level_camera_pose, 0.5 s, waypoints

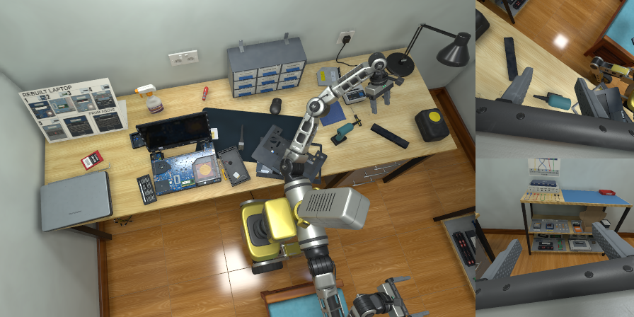R 651 1209 -68, 97 16 16, 20 -28 -94, 110. L 626 1152 682, 34 81 -48, -81 -1 -58, 66. Base. Camera 1511, 1 93 36, 100 -1 0
R663802233597516516520472406110 L657788421534581452419499442066 B500500500

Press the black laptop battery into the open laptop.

L656788421 B615499494
